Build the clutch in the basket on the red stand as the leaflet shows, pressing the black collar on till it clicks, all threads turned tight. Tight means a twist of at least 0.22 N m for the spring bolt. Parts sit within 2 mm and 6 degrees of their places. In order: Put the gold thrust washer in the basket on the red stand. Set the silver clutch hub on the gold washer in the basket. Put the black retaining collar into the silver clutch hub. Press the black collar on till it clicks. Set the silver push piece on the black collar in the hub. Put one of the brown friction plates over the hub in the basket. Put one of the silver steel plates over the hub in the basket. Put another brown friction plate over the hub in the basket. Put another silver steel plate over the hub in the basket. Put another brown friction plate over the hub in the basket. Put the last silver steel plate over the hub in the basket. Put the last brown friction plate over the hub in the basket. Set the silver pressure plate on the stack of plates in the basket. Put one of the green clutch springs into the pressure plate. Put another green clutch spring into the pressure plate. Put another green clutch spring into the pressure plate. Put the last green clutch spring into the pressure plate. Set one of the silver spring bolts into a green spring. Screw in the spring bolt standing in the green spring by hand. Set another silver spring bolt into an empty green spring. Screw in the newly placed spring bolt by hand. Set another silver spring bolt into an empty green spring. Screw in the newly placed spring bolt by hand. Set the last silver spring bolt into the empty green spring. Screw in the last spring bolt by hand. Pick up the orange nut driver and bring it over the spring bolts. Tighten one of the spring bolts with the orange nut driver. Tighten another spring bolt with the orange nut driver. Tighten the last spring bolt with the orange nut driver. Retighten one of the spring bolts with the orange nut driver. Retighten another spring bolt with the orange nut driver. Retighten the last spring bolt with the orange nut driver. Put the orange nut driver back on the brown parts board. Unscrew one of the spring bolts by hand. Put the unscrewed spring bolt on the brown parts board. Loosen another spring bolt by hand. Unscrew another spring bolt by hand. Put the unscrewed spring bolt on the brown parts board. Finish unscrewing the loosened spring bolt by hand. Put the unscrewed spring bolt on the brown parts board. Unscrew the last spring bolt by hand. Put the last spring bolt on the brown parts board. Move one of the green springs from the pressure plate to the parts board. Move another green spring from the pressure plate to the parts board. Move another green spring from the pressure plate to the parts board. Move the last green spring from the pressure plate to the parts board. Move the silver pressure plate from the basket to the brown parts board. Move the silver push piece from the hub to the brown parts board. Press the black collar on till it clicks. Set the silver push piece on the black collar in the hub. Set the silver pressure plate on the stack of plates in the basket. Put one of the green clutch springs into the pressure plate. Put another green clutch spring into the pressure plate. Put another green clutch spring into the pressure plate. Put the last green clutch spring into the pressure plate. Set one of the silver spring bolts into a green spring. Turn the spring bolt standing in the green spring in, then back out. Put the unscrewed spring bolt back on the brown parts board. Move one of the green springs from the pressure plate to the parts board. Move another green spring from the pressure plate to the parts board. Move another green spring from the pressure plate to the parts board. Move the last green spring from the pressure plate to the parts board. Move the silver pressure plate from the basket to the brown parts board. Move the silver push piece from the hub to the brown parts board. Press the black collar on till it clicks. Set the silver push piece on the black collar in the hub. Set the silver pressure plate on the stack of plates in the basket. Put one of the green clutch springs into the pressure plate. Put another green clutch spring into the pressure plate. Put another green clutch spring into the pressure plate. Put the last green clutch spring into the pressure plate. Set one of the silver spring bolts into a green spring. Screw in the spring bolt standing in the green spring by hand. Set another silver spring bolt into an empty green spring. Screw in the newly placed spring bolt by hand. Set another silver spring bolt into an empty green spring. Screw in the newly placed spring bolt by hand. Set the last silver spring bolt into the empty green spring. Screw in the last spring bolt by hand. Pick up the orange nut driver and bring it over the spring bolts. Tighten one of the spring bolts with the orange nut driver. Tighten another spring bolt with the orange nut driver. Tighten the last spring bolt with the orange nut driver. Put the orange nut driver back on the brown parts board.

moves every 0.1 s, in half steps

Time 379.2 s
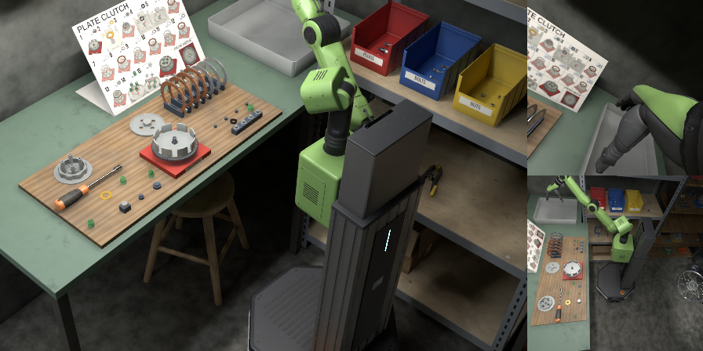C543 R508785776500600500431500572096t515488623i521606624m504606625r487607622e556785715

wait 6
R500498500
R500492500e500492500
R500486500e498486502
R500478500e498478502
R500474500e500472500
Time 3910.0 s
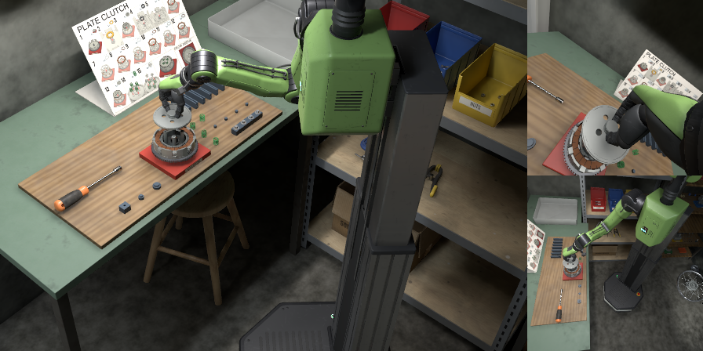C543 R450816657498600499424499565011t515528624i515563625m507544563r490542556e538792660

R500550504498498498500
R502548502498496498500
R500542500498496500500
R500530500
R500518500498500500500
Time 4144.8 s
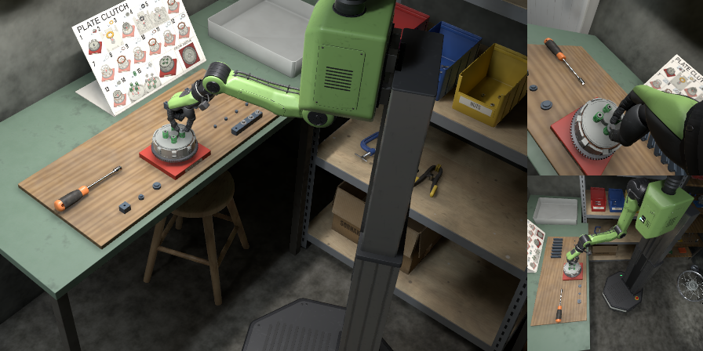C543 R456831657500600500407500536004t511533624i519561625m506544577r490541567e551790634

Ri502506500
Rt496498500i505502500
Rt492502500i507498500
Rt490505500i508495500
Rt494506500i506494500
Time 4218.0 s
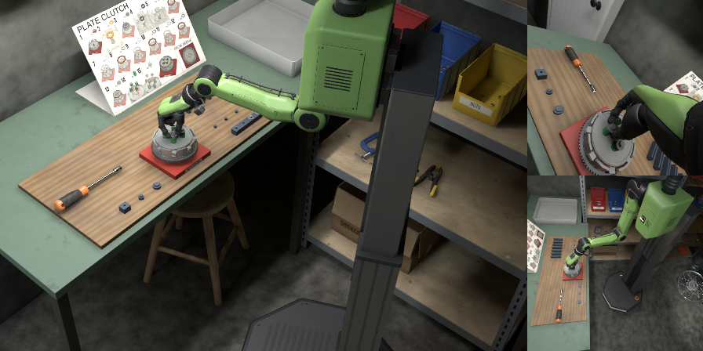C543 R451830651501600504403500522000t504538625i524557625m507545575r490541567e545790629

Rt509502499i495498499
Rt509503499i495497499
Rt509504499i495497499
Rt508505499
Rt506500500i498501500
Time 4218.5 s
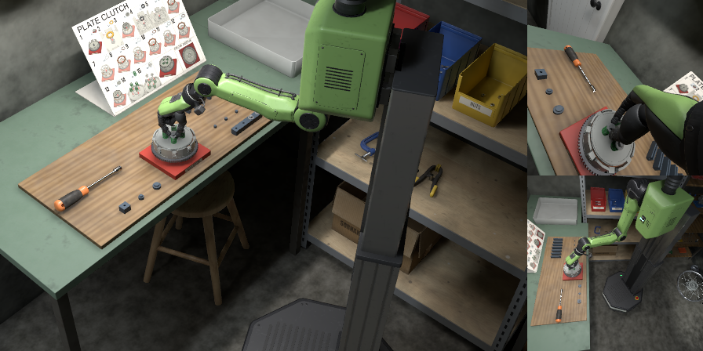C543 R451830651500600504403500522002t511535625i516560625m507545575r490541567e545790629

Rt505497500i500504500
Rt504495500i499506500
Rt501497500i501504500
Rt494499500i505501500
Rt489503500i510497500
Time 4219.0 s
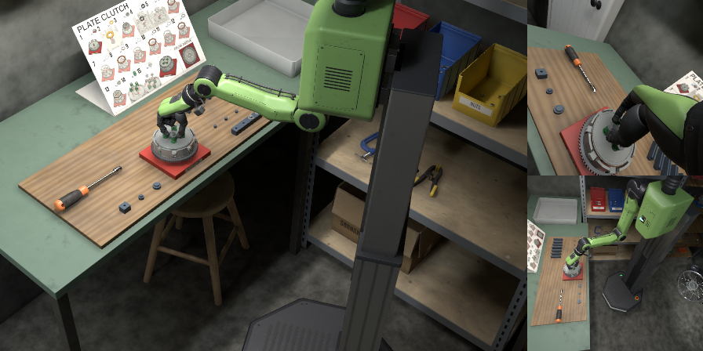C543 R451830650501600504403500522010t513530625i517565625m507545575r490541567e545790629

Rt487506500i511494500
Rt492507500i508494500
Rt499507499i502494499
Rt504508499i497494499
Rt505507499i495493499
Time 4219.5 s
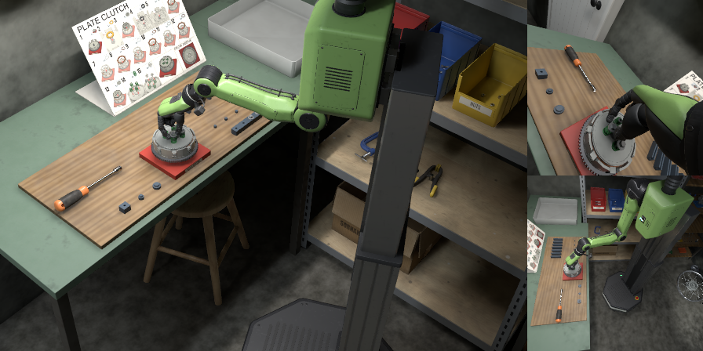C543 R451830650501600504403500522000t503538625i527557625m507545575r490541567e545790629

Rt506504500i497496500
Ri497497499
Rt507503499i497497498
Rt507503499i496497498
Rt508503499i495497498
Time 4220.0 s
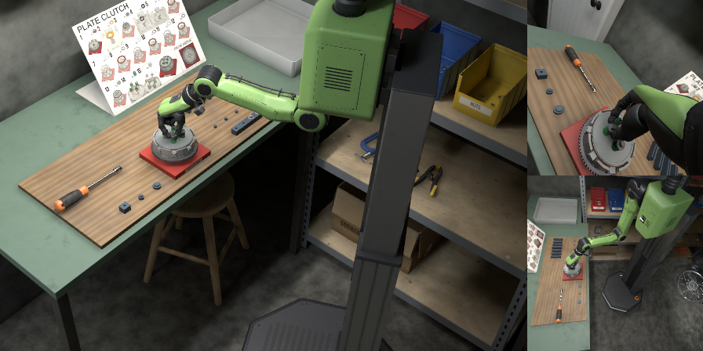C543 R451830650501600504403500522000t505536625i523558625m507545575r490541567e545790629

Rt509503499i495497499
Rt509504499i495497499
Rt509505499
Rt508505498
Rt505499500i499501500
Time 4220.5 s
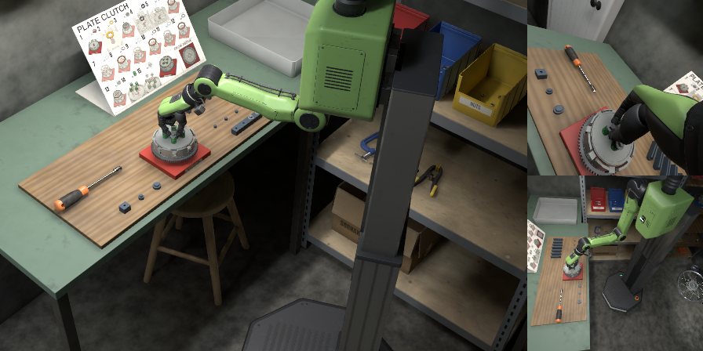C543 R451830651501600504403500522004t512534625i516560626m507545575r490541567e545790629

Rt504496500i499505500
Rt502496500
Rt497498500i503503500
Rt491502500i509499500
Rt488505500i512495500
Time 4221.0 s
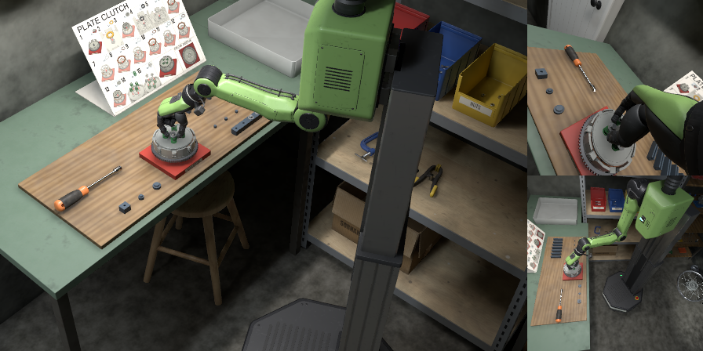C543 R451830650501600504403500522010t511530625i519565626m507545575r490541567e545790629

Rt489507499i510494499
Rt496507499i504494499
Rt502507500i498494499
Rt505507500i495493499
Rt506505500i496495499
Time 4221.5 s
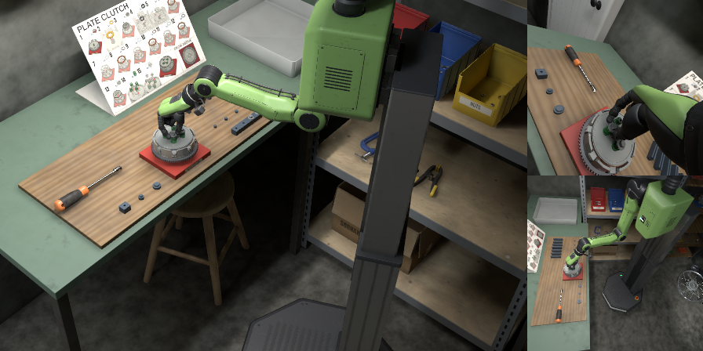C543 R451830650501600504403500522000t503538625i526557625m507545575r490541567e545790629

Rt506504500i497497499
Rt506503500
Rt507502499i496497498
Rt509502499i496497499
Rt509503499i495497499
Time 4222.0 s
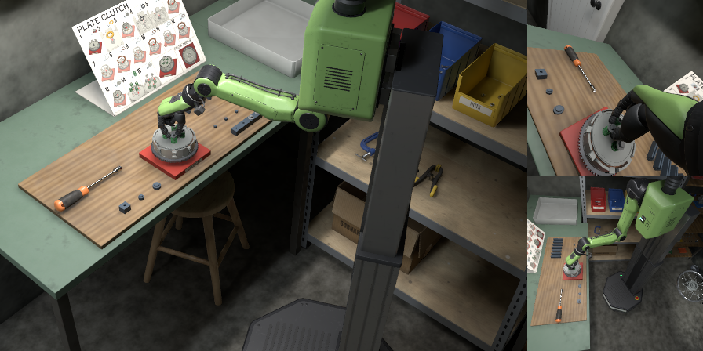C543 R451830651501600504403500522001t506536625i521559626m507545575r490541567e545790629

Rt509504499i495497499
Rt509504498i496496498
Rt509505498
Rt506500500i499501500
Rt504497500i499504500
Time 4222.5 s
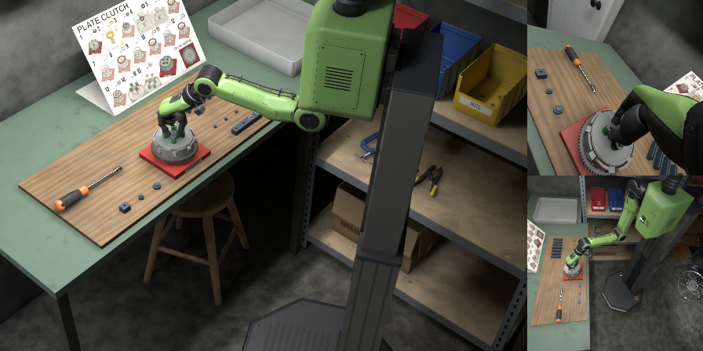C543 R451830651501600504403500522005t513533625i516561625m507545575r490541567e545790629

Rt503496500i499505500
Rt499497500i501503500
Rt493500500i507501500
R500500500t488504500i511497500
Rt488507500i511494500
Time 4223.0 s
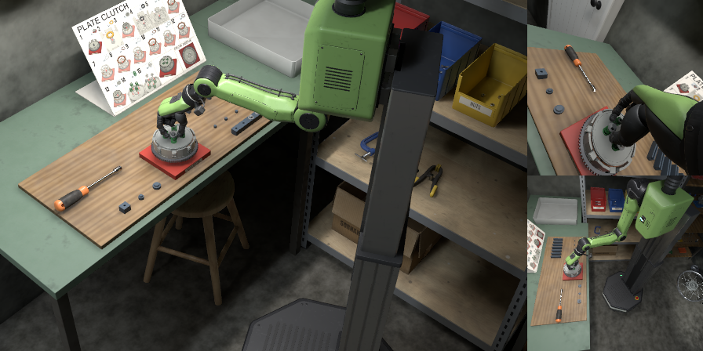C543 R451830651501600504403500522007t506532625i524563625m507545575r490541567e545790629

Rt493507500i506493500
Rt500507499i500493499
Rt504507499i496493498
Rt506507499i496494498
Rt506504500i497496499
Rt506503500i497497499
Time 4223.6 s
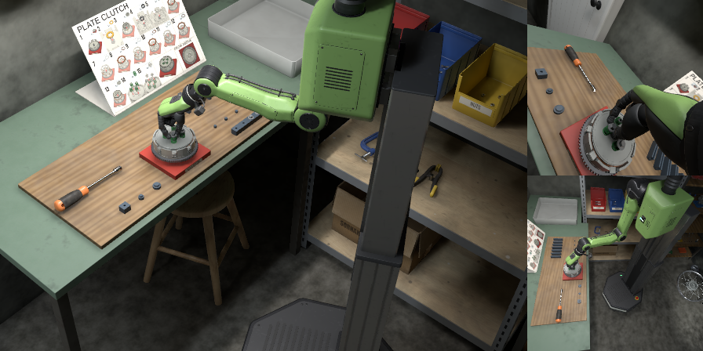C543 R451830651501600504403500522000t503538624i525557625m507545575r490541567e545790629

Rt507503500i497497499
Rt508503499i496497498
Rt508503499i495497498
Rt509504498i495497498
Rt509504499i495496499
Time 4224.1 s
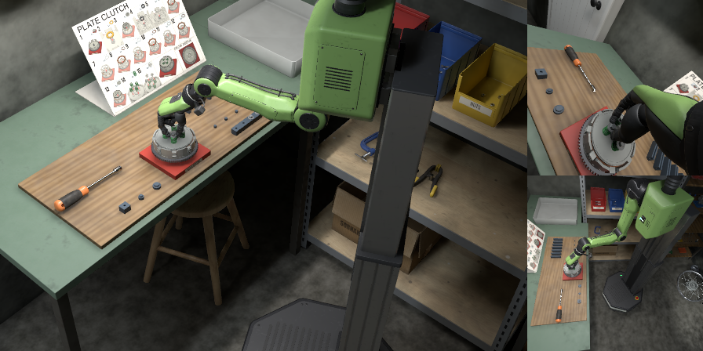C543 R451830651501600504403500522002t508535625i519560625m507545575r490541567e545790629

Rt509505499
hold
Rt505498500i499502500
Rt503496500i499505500
Rt502496500
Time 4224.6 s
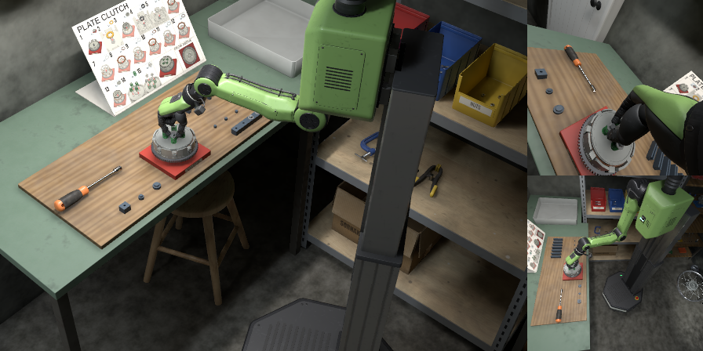C543 R451830651501600504403500522007t514531625i515562625m507545575r490541567e545790629

Rt496499500i504503500
Rt490502500i510499500
Rt487506500i512495500
Rt491507499i509493499
Rt497507499i502493499
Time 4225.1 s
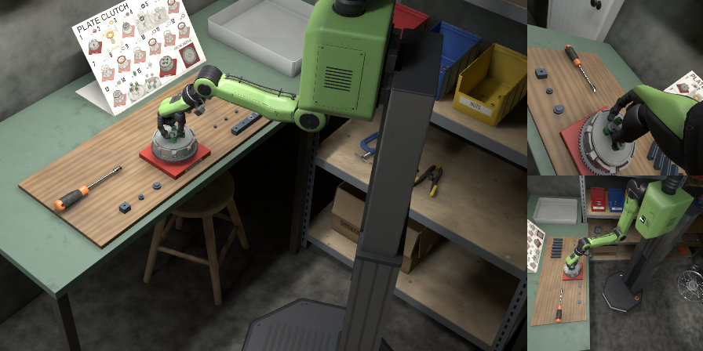C543 R451830651501600504403500522003t502534625i527560625m507545575r490541567e545790629

Rt503507499i498493499
Rt505507500i495494499
Rt506504500
Ri497497499
Rt507503500i498497499
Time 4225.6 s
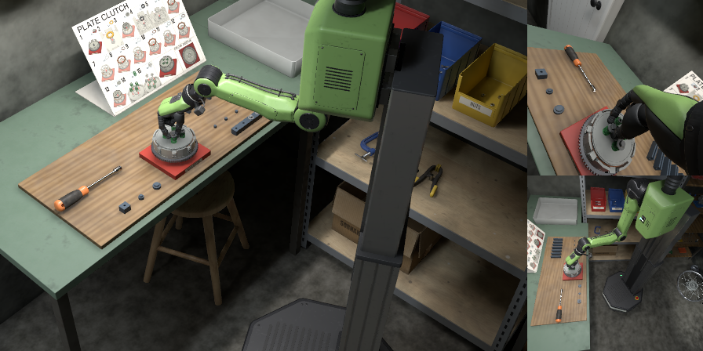C543 R451830650501600504403500522000t503538625i524557625m507545575r490541567e545790629

Rt508503499i497497498
Rt509502499i496497498
Rt510503498i495497498
Ri495497499
Rt509505499i496496499
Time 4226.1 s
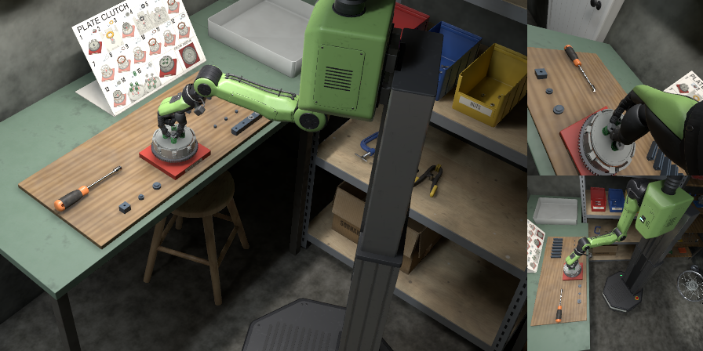C543 R451830651501600504403500522003t509534624i519560625m507545575r490541567e545790629

hold
Rt505499500i498501500
Rt504497500i499504500
Rt503496500i499505500
Rt498498500i502503500
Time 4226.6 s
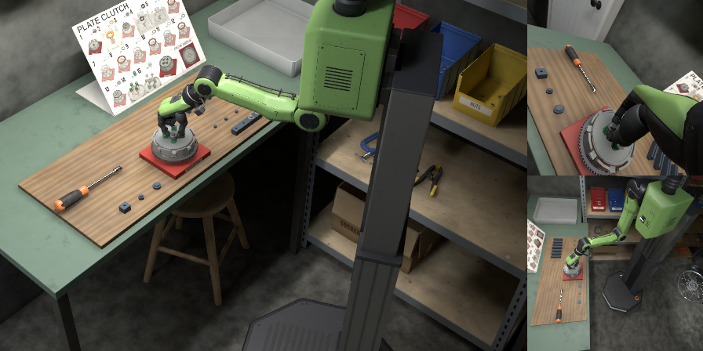C543 R451830651501600504403500522008t515531625i515564625m507545575r490541567e545790629

Rt492501500i508500500
R500500500t488504500i512496500
Rt489507500i511494500
Rt495507499i505493499
Rt501507499i499493499
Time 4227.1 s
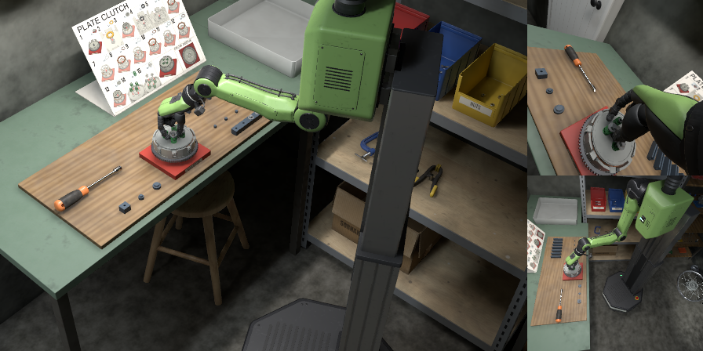C543 R451831651501600504403500522001t502536625i529559625m507545575r490541567e545790629

Rt505507499i496493498
Rt506505500i496495499
Rt506504500i497497499
Rt506503500i497497499
Rt506503499i496497498
Rt507503499i495497498
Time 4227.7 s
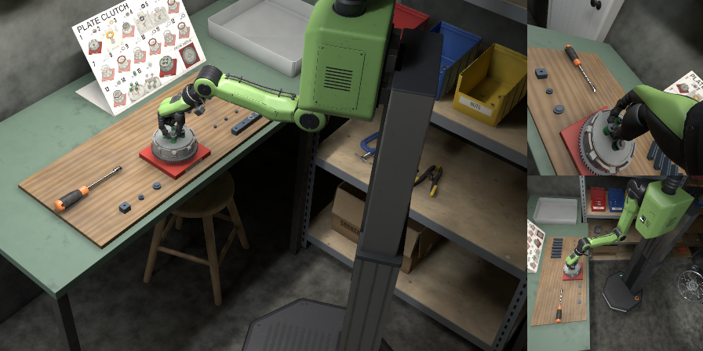C543 R451830651501600504403500522000t505537625i524558625m507545575r490541567e545790629

Rt509503499i495497499
Rt509504499i495497499
Rt510504499i496496499
hold
Rt505501500i498500500
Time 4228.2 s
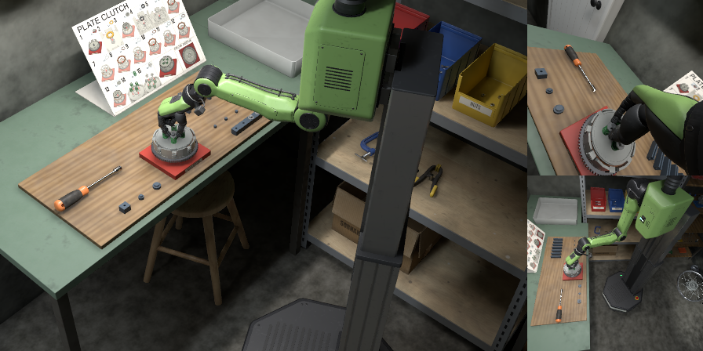C543 R451830651501600504403500522004t512533625i516561626m507545575r490541567e545790629

Rt504499500i499502500
Rt503497499i499504499
Rt501497499i501503499
Rt494499500i505502500
Rt489503500i510498500
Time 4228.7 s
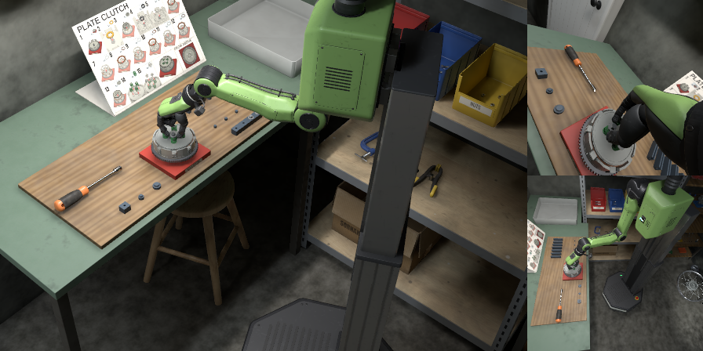C543 R451831651501600504403500522010t513530624i517565625m507545575r490541567e545790629

Rt487506500i511494500
Rt492507500i507493500
Rt499507500i502494500
Rt503508499i497494499
Rt506507499i496494499
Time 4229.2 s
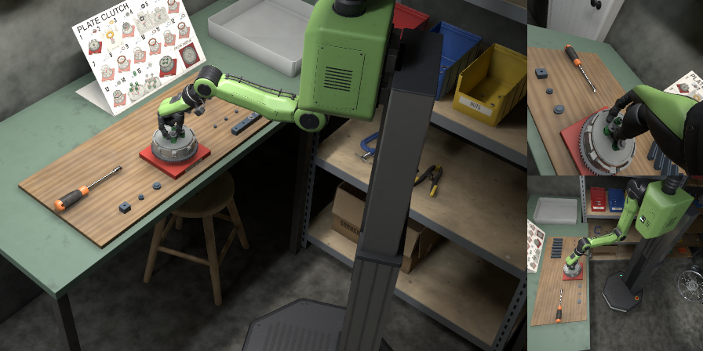C543 R451831650501600504403500522000t503538625i527557625m507545575r490541567e545790629

Rt506504500
Rt506503500i497496499
Rt507503499i497497498
Ri496497498
Rt508503499i495497498
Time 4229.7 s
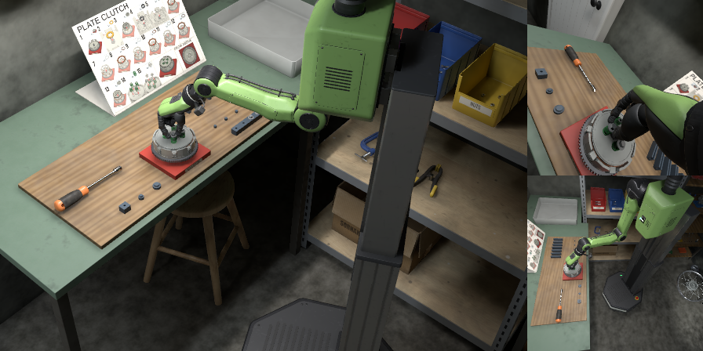C543 R451830651501600504403500522000t505537625i523559625m507545575r490541567e545790629

Rt509503499i495497498
Rt510504498i495496498
hold
Rt508505499
Rt505499500i499502500
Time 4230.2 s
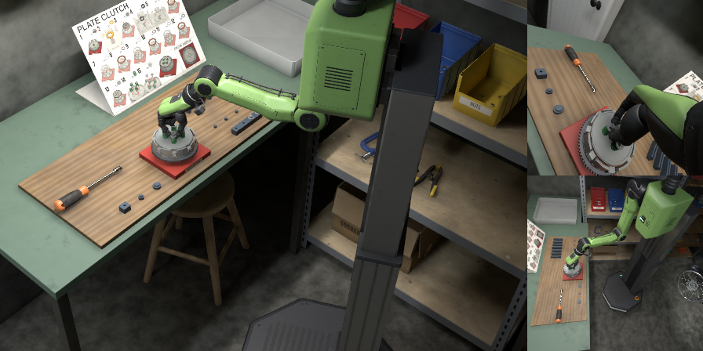C543 R451830651501600504403500522003t512534624i516560625m507545575r490541567e545790629

Rt504496500i499505500
Rt502496500i499505500
Rt497498500i503503500
Rt491501500i509499500
R500500500t488505500i512495500
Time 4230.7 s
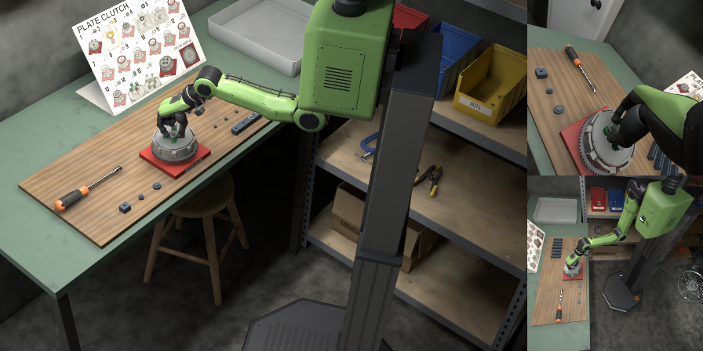C543 R451831651501600504403500522010t511530624i519565625m507545575r490541567e545790629

Rt489507500i510494500
Rt496507500i504494500
Rt502507499i498493499
Rt505507499i495493499
Rt506505500
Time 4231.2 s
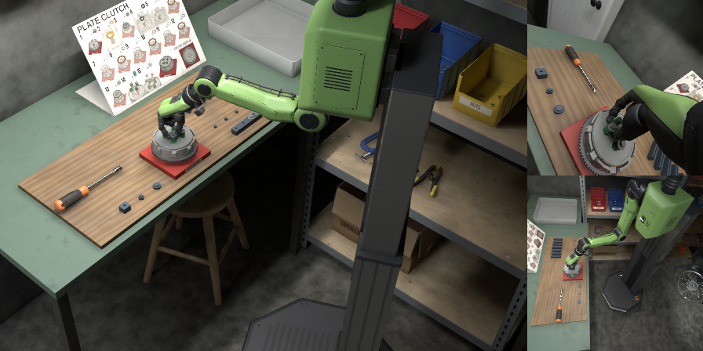C543 R451831651501600504403500522000t503538624i526557625m507545575r490541567e545790629

Rt506504500i497497499
Rt506503500i497497499
Rt507503499i496497498
Rt508503499i496497498
Rt509503499i495497498
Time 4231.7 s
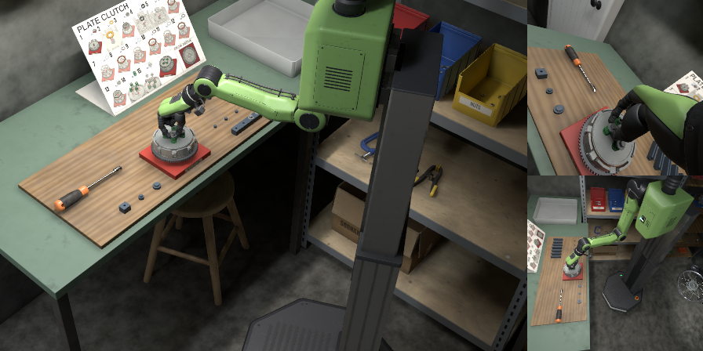C543 R451831651501600504403500522001t506536625i522559625m507545575r490541567e545790629

Rt509504499i495496499
Rt509505498i496496498
Rt508506498
Rt505501500i499500500
Rt504498500i499503500
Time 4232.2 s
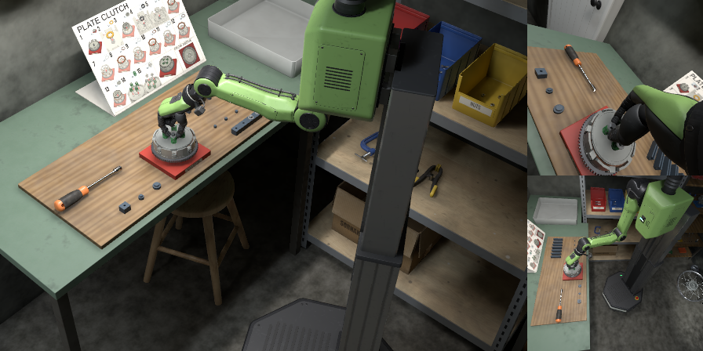C543 R451831651501600504403500522005t513533625i516561625m507545575r490541567e545790629

Rt503497500i499504500
Rt499498499i501503499
Rt492500500i506501500
Rt488504500i511497500
Rt488506500i511494500
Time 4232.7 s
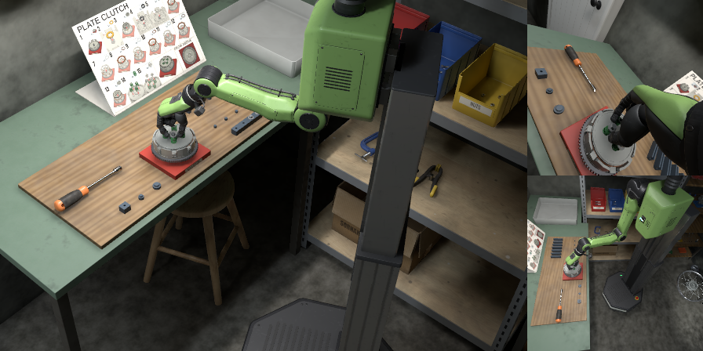C543 R451831651501600504403500522009t508531625i522564625m507545575r490541567e545790629

Rt494507500i507493500
Rt500507499i500494499
Rt504508499i496493499
Rt505507499i495494499
Rt506504500i497496499
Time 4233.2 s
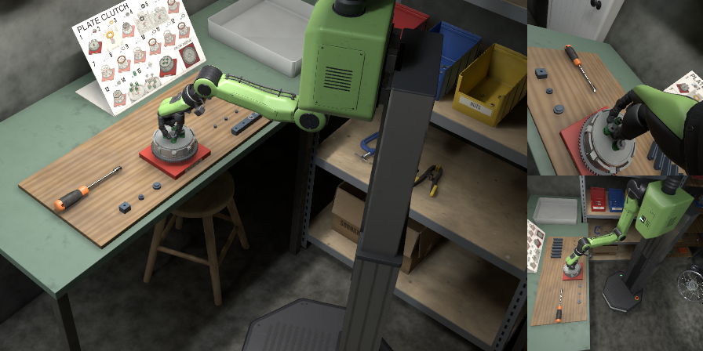C543 R451831651501600504403500522000t503538624i525557625m507545575r490541567e545790629

Rt506503500
Rt506503499i497497498
Rt507503499i496497498
Rt508503499i495497499
Rt509503499i496497499
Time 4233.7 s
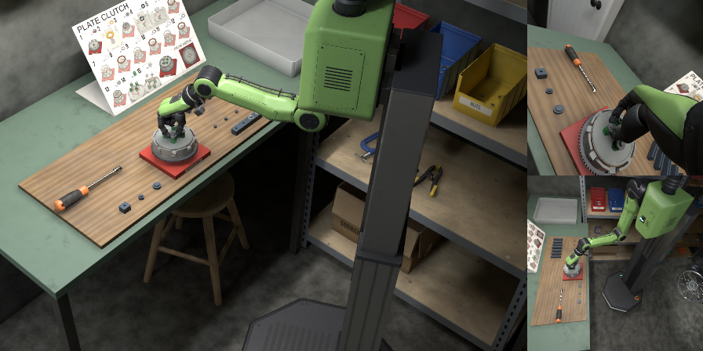C543 R451831651501600504403500522002t506536624i521560626m507545575r490541567e545790629

Rt509504499i496496499
hold
Rt507505499i498495498
Rt503499500i499502500
Rt502496500i500504500
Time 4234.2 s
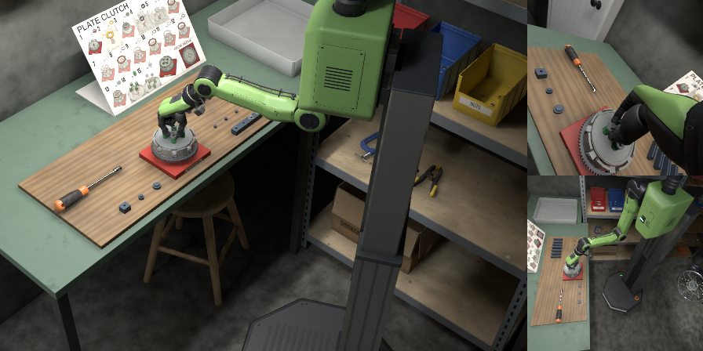C543 R451831651501600504403500522006t511532625i516562626m507545575r490541567e545790629

Ri502504500
Rt497499499i505502499
Rt492503500i508498500
Rt489506500i509495500
Rt493507500i507494500
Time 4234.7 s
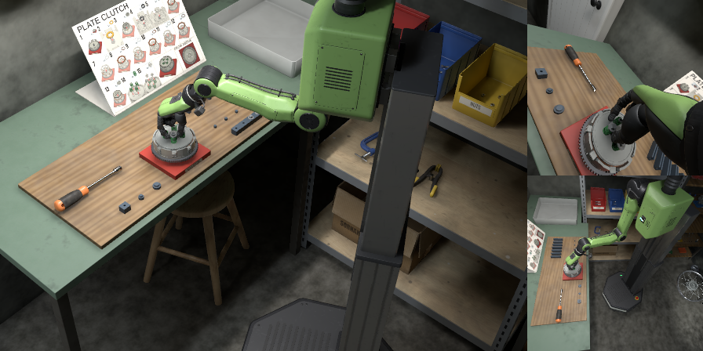C543 R451831651501600504403500522004t503534625i526561625m507545575r490541567e545790629

Rt498507499i502494499
Rt503507499i498494499
Rt505506500i495493499
Rt506504500i496496499
hold
R500502500
